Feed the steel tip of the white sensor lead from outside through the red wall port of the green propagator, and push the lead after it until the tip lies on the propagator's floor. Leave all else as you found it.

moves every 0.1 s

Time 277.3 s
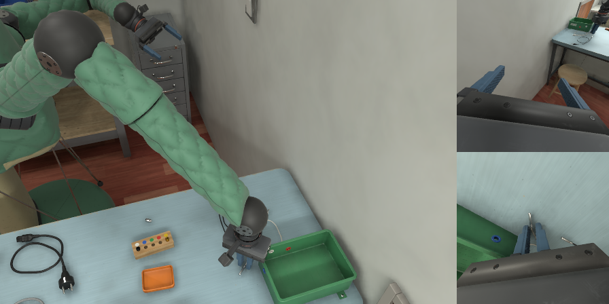C545 R511733379500600500409500542013e427586404 L446686574580537452442525422110e333692702

R501500504e506507499
R499500501500501500487e504508496
Re504507496
hold
hold
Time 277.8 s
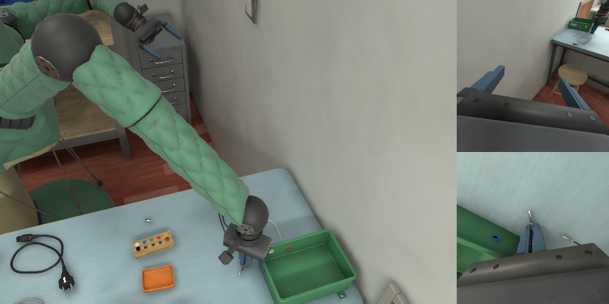C545 R511733379500600500410500543005e426586402 L445686574580537452442525422110e333692702

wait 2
R499499501
R498495502
R498491505499499500500
R497486511497495499500e499494506
R498483518495490499500e496492505
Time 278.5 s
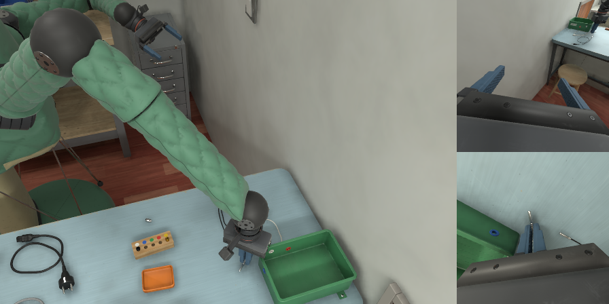C545 R511731382500600498409501541005e425584403 L446686574580537452442525422110e333692702

R503483524492484498500e499493508
R511486528490480499500e505497512
R519489528489478499500e511502512
R524492525489478500500e515508510
R528495522488479500500e519514506
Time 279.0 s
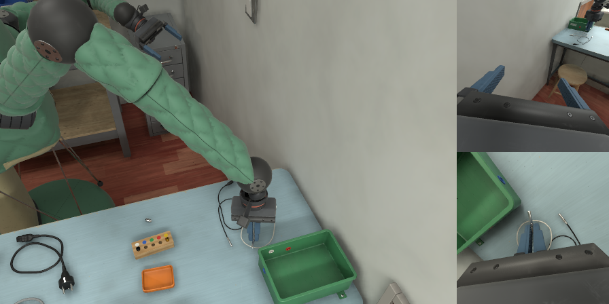C545 R519725395505598481400506505005e425581408 L446686574580537452442525422110e333692702

R531497518488479501500e521520503
R530500513489480502500e522524498
R526501508490483502500e519525493
R519502504493488501500e516522494
R511501502495493500500e513517497
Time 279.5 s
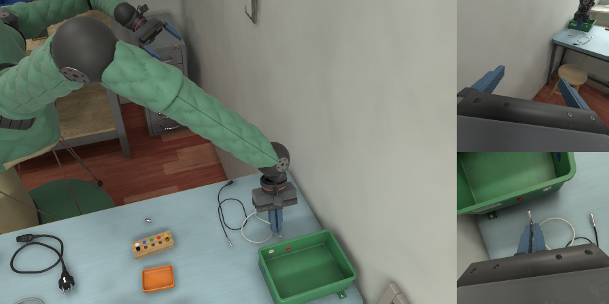C545 R534726401510593466404500472005e433590405 L446686574580537452442525422110e333692702

R504499501497496500500
hold
hold
R499498500
hold
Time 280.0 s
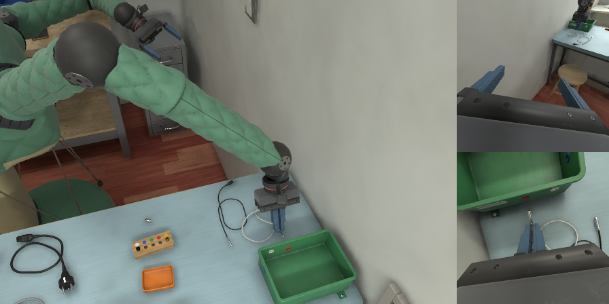C545 R535726401511592464405500469005e433592405 L445686574580537452442525422110e333692702

hold
hold
hold
hold
hold
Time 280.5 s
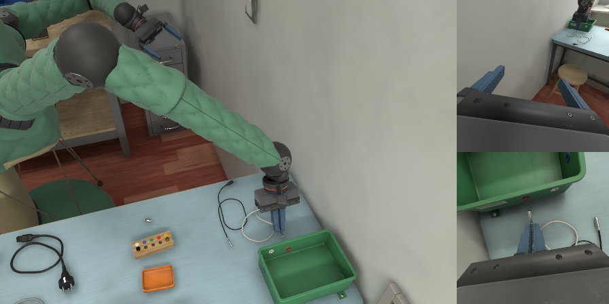C545 R535726401511592464405500469005e434592405 L446686574580537452442525422110e333692702

hold
hold
hold
hold
hold
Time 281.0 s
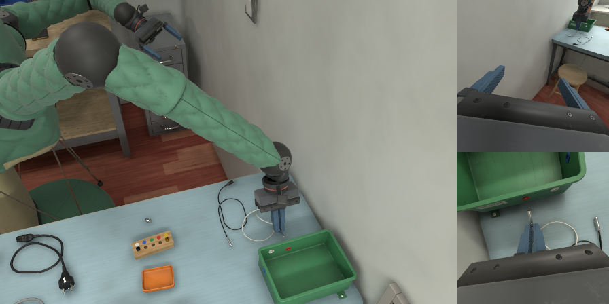C545 R535726401511593464405500469005e434592405 L446686574580537452442525422110e333692702

hold
hold
hold
hold
hold
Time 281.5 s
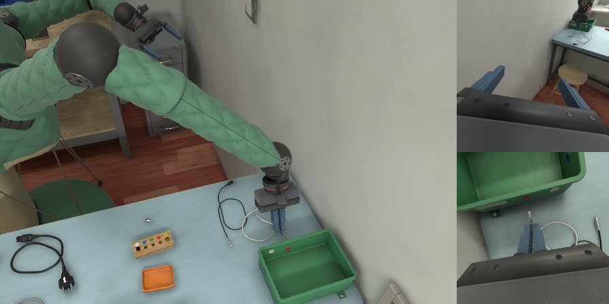C545 R535726401511593464405500469005e434592405 L446686574580537452442525422110e333692702

hold
hold
hold
R499498500504500501500
R499498499508499502500
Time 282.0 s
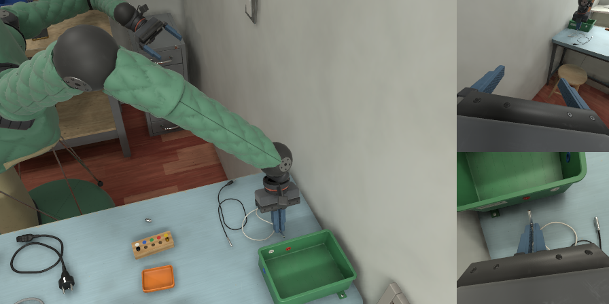C545 R535726401510594467405500469005e433592403 L446686574580537452442525422110e333692702

R499499497512498504500
R500500496514497505500
R500499495516498506500 L499499500
R500497495516498505500
R500496495514498504500
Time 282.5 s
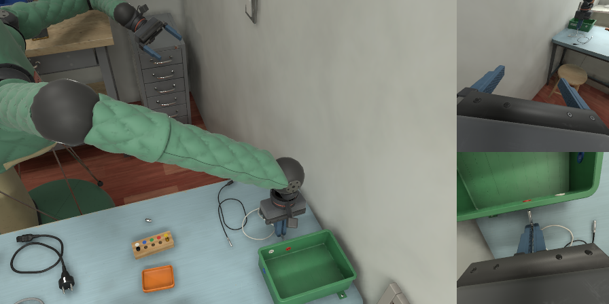C545 R536726399502600494406500465005e426606382 L446686574580537452442525422110e333692702

R500496497510498503500
R499497499
R499497500
R498497500500500500500
hold
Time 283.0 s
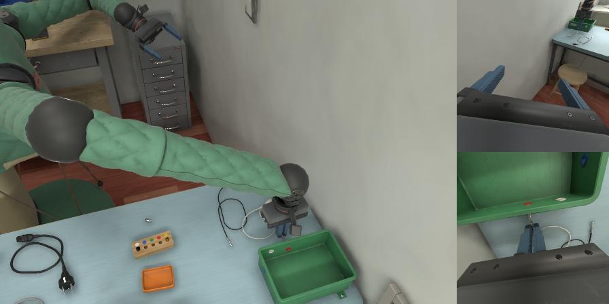C545 R536726398500600500407500463005e425612377 L446686574580537452442525422110e333692702

hold
R500498498
R501499497
R501499496
R500498495
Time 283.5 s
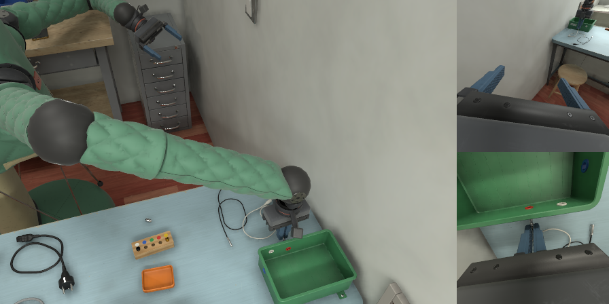C545 R537726396500600500407500463005e425613376 L446686574580537452442525422110e333692702

R500497495499500500500
R500498494497500499500
R501499493493500497500
R502499491489500496500
R502498490488500496500
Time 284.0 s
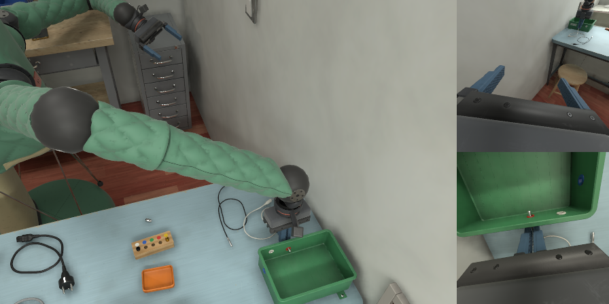C545 R538727392504599488407499463005e426609380 L446686574580537452442525422110e332692702

R501498491489500496500
R500498495493500497500
R499498498497500499500
hold
hold
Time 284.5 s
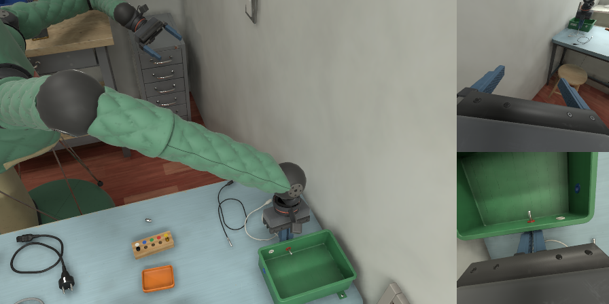C545 R538727390507598480407499463005e428604386 L446686574580537452442525422110e333692702

R499498501500500500512
hold
hold
hold
R498498501500500500504
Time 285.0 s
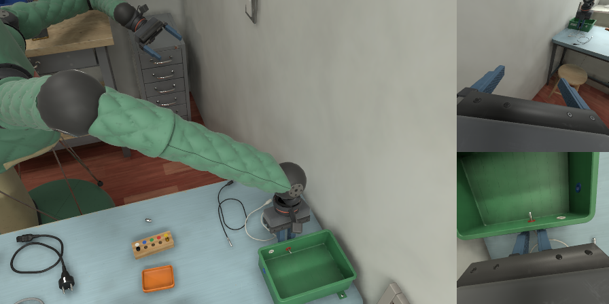C545 R539727390507598480407499463021e428604386 L446686574580537452442525422110e333692702

R496500504498501499500
R494502510496502498508
R492505517494503497500
R490507520492503496504
R491506517493503497500
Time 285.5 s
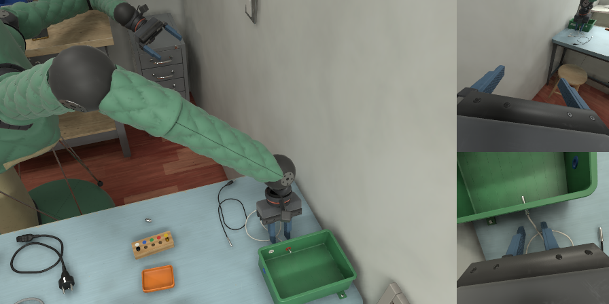C545 R535730397510595470405500468033e432598396 L446686574580537452442525422110e332692702

R493503513495502498500
R495501506
R497499502
hold
hold
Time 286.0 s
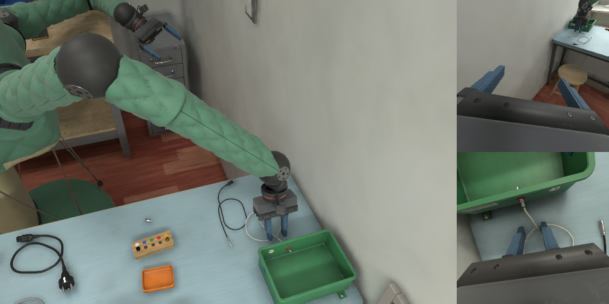C545 R534732400511594467405500469033e434595401 L446686574580537452442525422110e333692702

hold
hold
R499497500
R500497500
hold
hold
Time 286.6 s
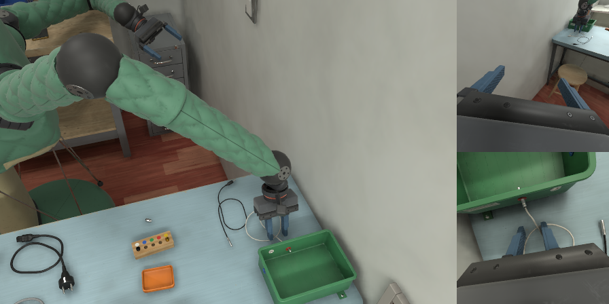C545 R534731400511594467405500469033e434595402 L446686574580537452442525422110e333692702

hold
R494497499500500500480
R490496498500500500467
R492496498
hold
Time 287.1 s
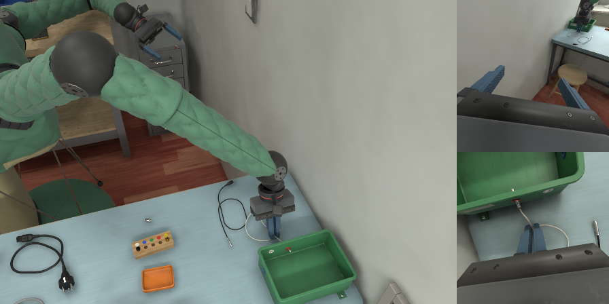C545 R532731399510594468405500469002e432594401 L445686574580537452442525422110e333692702

hold
hold
R502496498
R505493494
R506493491
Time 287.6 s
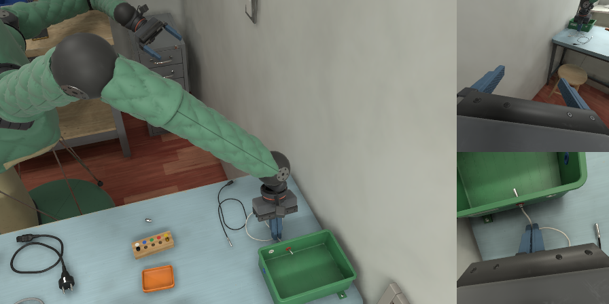C545 R534730397510594467405500469001e432594400 L446686574580537452442525422110e333692702

R507494489
R507495488500500499500
R507496487
R506496488
R505496490499500500515
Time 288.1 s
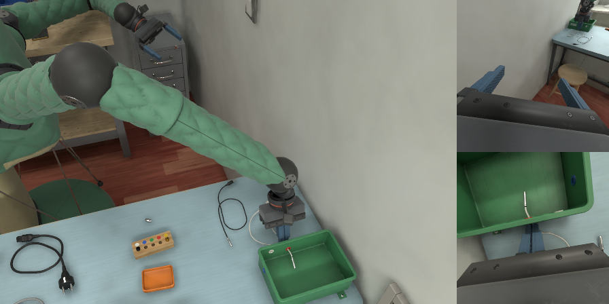C545 R538728391511594468405500469001e432597397 L446686574580537452442525422110e333692702

R502497495
hold
R499497500
R498497501500500499503
R496498505
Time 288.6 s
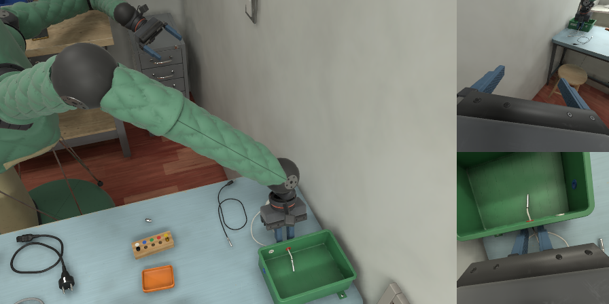C545 R538728390511594467405500469019e433597397 L446686574580537452442525422110e333692702

R494500510500500500505
R490501517
R487502522500500500506
R485502524e506498511
R485502524500500500503e504502504
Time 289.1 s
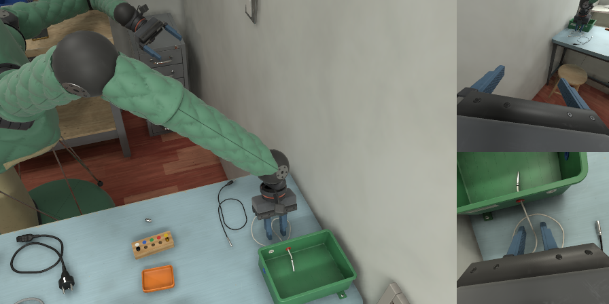C545 R532730400511594467405500469033e433594401 L446686574580537452442525422110e333692702

R488501519e504504501
R492501514e506504504
R496499507
hold
hold
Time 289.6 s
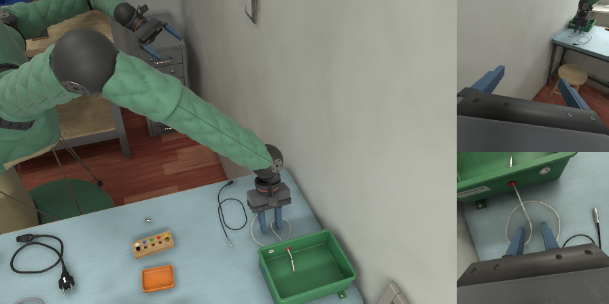C545 R530731405511594467405500469033e432593402 L446686574580537452442525422110e333692702

hold
R500500500500500500480
R502501499500500500467
hold
hold
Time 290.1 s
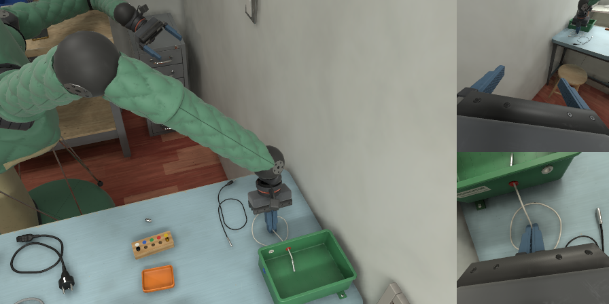C545 R531732405511594467405500469001e433594402 L446686574580537452442525422110e333692702

hold
R499497500
R501495498502500500500
R504493495504500501500
R505493491505500501500
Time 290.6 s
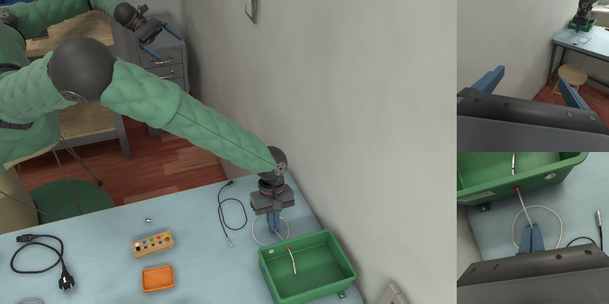C545 R532730403510595471405500469001e432595398 L446686574580537452442525422110e333692702

R505495489504500501500
R505495488504500501500
R505495488503500501500
R505495487503500501500
R505496487503500501500
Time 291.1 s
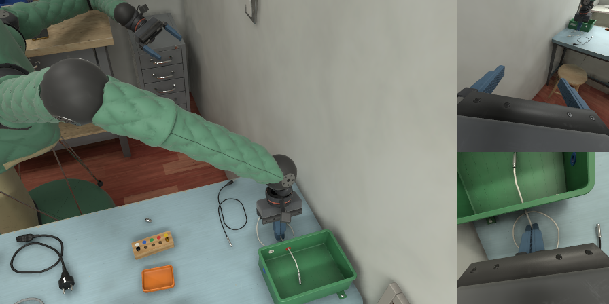C545 R535729396508597477405500469001e429601390 L446686574580537452442525422110e333692702

R505496487503500501500
R504496487503500501500
R504495488503500500500
R503496491502500500500
R501496495
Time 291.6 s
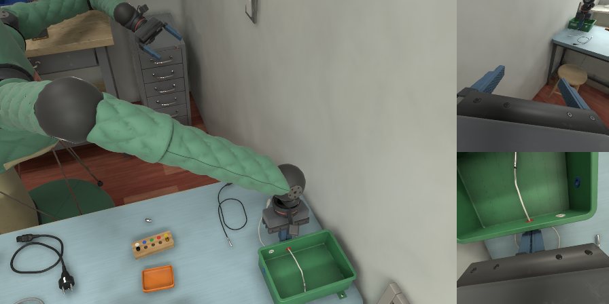C545 R538728390506598482405501469001e428606384 L446686574580537452442525422110e333692702

hold
R499498500
hold
hold
hold
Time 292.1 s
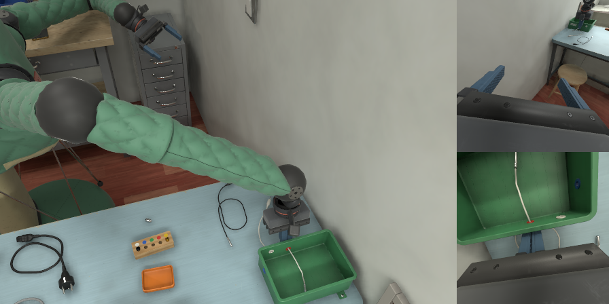C545 R538728390506598482405500469001e428606384 L446686574580537452442525422110e333692702

hold
R498498500500500500526
hold
hold
R499497501
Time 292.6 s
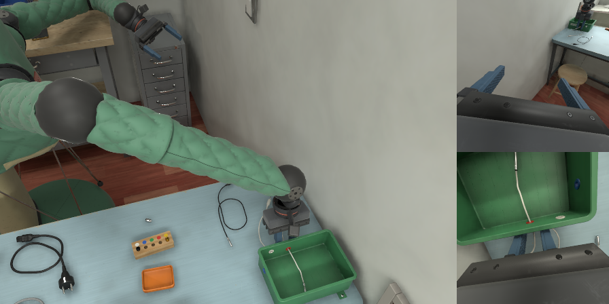C545 R538728390506598482405500469027e428606383 L446686574580537452442525422110e333692702

R499495501500500500503
R498490503499500500500
R497481504497500499507
R497471506496500498500
R497462506495500498508
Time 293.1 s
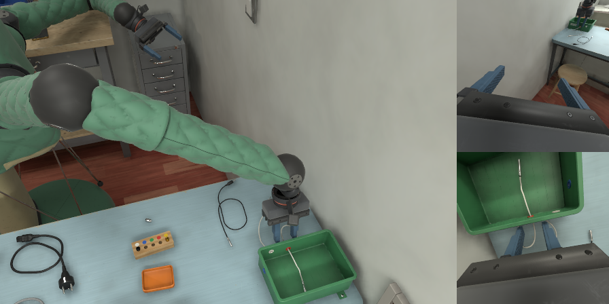C545 R538720392508597478405501469045e426601386 L446686574580537452442525422110e333692702

R498457505494500498500
R498457503493501498507
R498459502493501498500
R498465501495500498503
R498475500497500499500
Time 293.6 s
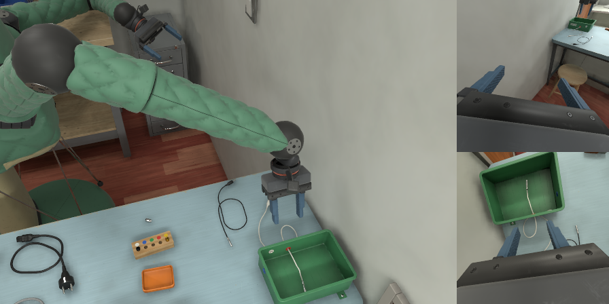C545 R537700393511594468405501469055e421587394 L446686574580537452442525422110e333692702

R498485499498500500500
R499492500
hold
hold
hold
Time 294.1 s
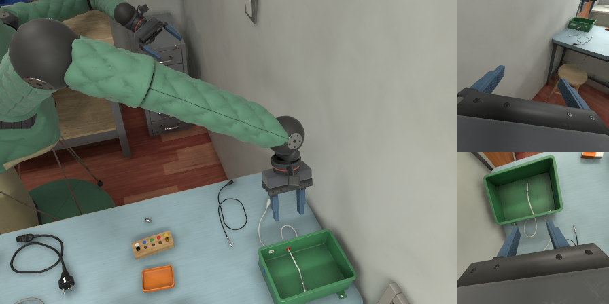C545 R537698393511594466405500470055e420586395 L446686574580537452442525422110e333692702

hold
hold
hold
hold
hold
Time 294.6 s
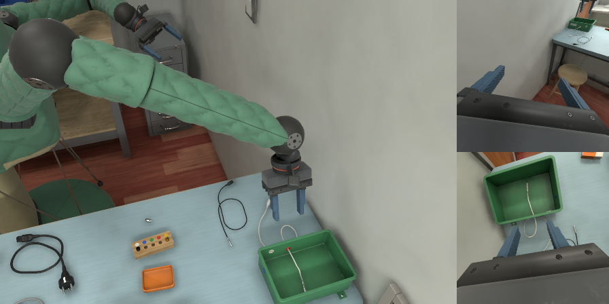C545 R537698393511594466405500470055e420585395 L446686574580537452442525422110e333692702

done
